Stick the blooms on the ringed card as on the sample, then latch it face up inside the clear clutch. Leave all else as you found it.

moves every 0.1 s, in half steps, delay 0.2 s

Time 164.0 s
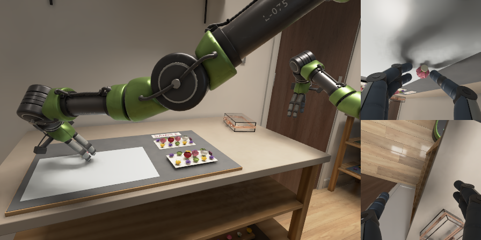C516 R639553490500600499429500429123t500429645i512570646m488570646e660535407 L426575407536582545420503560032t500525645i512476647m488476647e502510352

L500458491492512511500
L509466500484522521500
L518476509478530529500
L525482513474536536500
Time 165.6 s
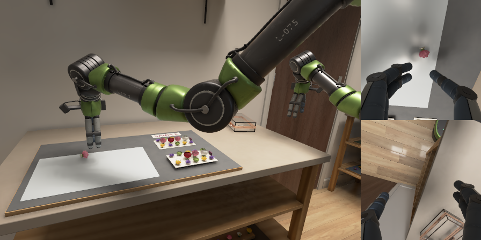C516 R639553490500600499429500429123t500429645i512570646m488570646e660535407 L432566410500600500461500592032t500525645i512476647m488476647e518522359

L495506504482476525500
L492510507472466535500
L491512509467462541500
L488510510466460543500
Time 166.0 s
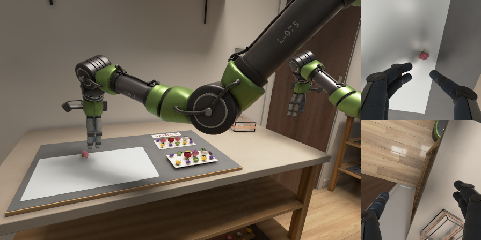C516 R639553490500600499429500429123t500429645i512570646m488570646e660535407 L431567410492600494453502588032t500525645i512476647m488476647e520523360

L489512508467462544500
L487516502475472534500
L488524498483484523500
L487530491
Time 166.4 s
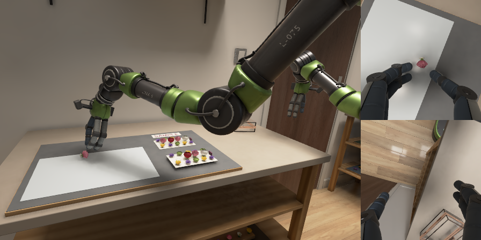C516 R639553490500600499429500429123t500429645i512570646m488570646e660535407 L429569411473592471434504575032t500525645i512476647m488476647e526525365

L487532486
L491524486
L498512492
hold
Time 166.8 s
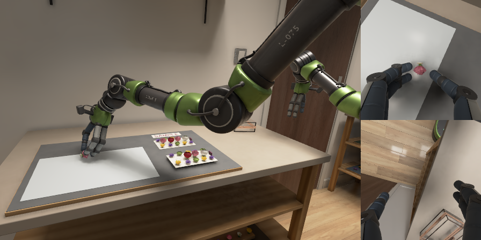C516 R639553490500600499429500429123t500429645i512570646m488570646e660535407 L426574410469588465430504571032t500525645i512476647m488476647e527525367

hold
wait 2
L501496498500498500500t500496500i500505500m500506500
hold
Lt500496501i500505500m500506500
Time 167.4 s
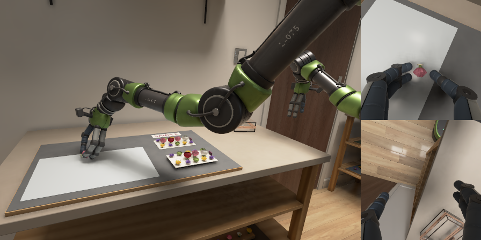C516 R639553490500600499429500429123t500429645i512570646m488570646e660535407 L426575409469588465430503572032t500525645i512476647m488476647e527525367

Lt500496501i500505500m500506500
Lt500495500i500505500m500506500
Lt500494500i500505500m500506500
L501494498t500499500i500501500m500503500
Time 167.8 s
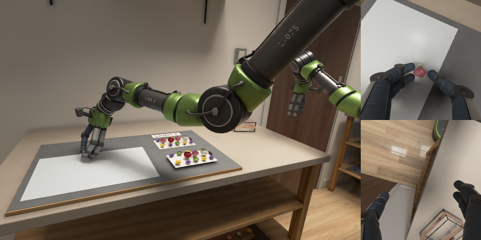C516 R639553490500600499429500429123t500429645i512570646m488570646e660535407 L426575409469588465430503571022t500521646i512481647m488482647e527525367

L501492498t500496498i500503498m500503498
L501482498m500503498
L504476497t500494498i500505499m500504498
L504478497
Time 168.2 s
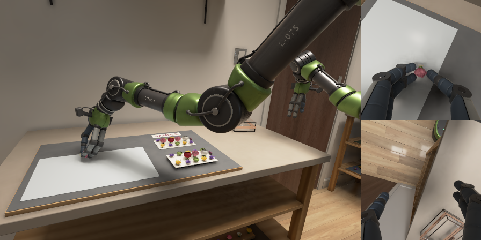C516 R639553490500600499429500429123t500429645i512570646m488570646e660535407 L426575409469588465430503571019t500520646i512483647m488485648e527525367

Lm500505499
L503494499
hold
hold
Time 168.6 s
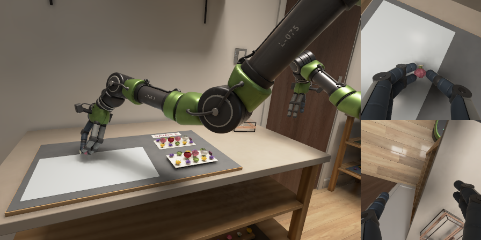C516 R639553490500600499429500429123t500429645i512570646m488570646e660535407 L426572409469588465430503571016t500518645i512484647m488485647e527525367

hold
L507484499506500497500
L509472500515502490500
L512470499524502481500
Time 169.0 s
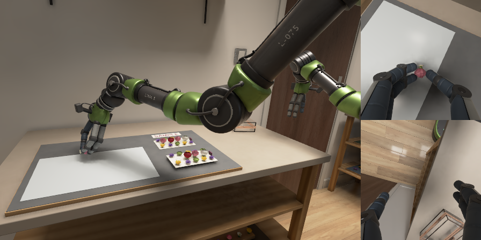C516 R639553490500600499429500429123t500429645i512570646m488570646e660535407 L426572409469588465430503571016t500518645i512484647m488486647e527525367

L512478499529500475500
L512488499534500471500
L513492498536500467500
L514496499538500468500
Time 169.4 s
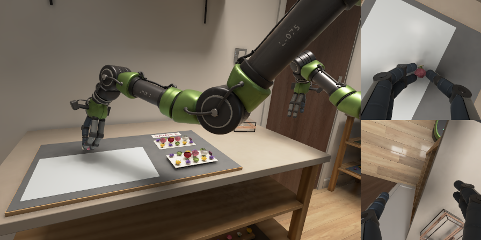C516 R639553490500600499429500429123t500429645i512570646m488570646e660535407 L428568410479595477430502572016t500518645i512484647m488486647e526525365

L514496499538500468500
L516498500538500468500
L514496499538500468500
L516498500536500467500
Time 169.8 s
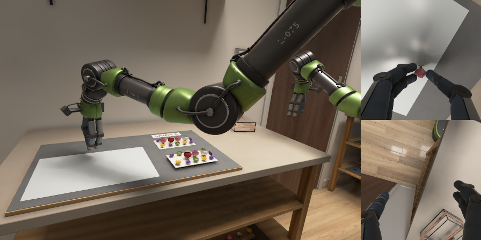C516 R639553490500600499429500429123t500429645i512570646m488570646e660535407 L430568410498600498430500572016t500518645i512484647m488486647e521524361

L516498500536500467500
L516500500536500467500
L514500499537500470500
L516500500537500470500
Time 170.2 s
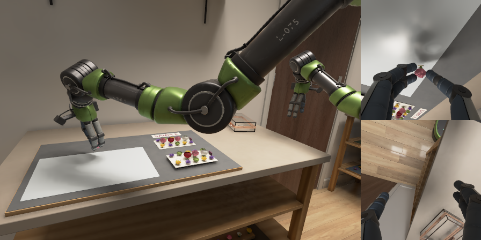C516 R639553490500600499429500429123t500429645i512570646m488570646e660535407 L433568411517597519430498572016t500518645i512484647m488486647e517522358

L516500500538500468500
L514500499538500468500
L514502499538500468500
L514504499538500468500
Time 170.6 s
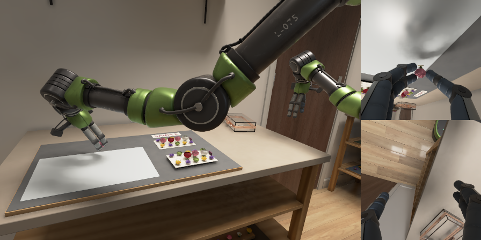C516 R639553490500600499429500429123t500429645i512570646m488570646e660535407 L435568412534586538430496571016t500518645i512484647m488486647e513519354

L513506498535500469500
L512512499528500477500
L512518499520500484500
L511526501
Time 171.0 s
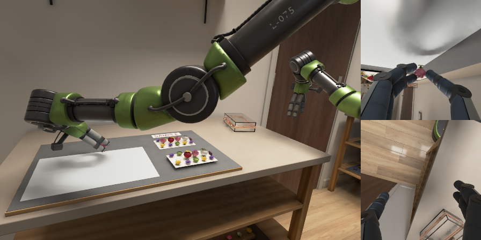C516 R639553490500600499429500429123t500429645i512570646m488570646e660535407 L438569412549568554429495570016t500518645i512484647m488486647e507515351

L509528500
L507522499
hold
L503502499
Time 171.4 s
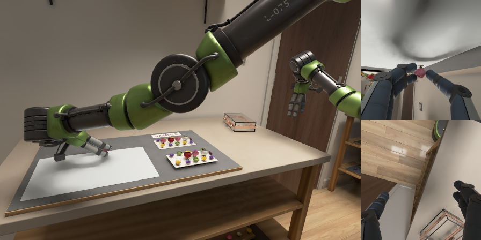C516 R639553490500600499429500429123t500429645i512570646m488570646e660535407 L439574412553561559429494570016t500518645i512484647m488486647e502510351

hold
hold
hold
Lt500498499i500502499m500502499
Lt500501500i500501500m500501500
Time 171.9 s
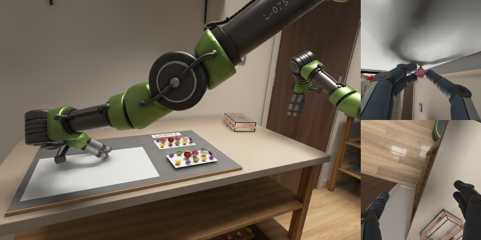C516 R639553490500600499429500429123t500429645i512570646m488570646e660535407 L439575412553562559429494570016t500518645i512484647m488486647e501509351

Lt500502500i500498500m500498500
Lt500503500i500497500m500497500
Lt500503500i500495500m500495500
Lt500507500i500492500m500490500
Lt500505500m500492500
Lt500503500
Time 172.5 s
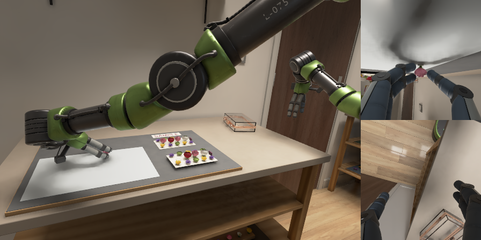C516 R639553490500600499429500429123t500429645i512570646m488570646e660535407 L439575412553562559429494570021t500521646i512482647m488483647e501509351

hold
Li500498500
hold
hold
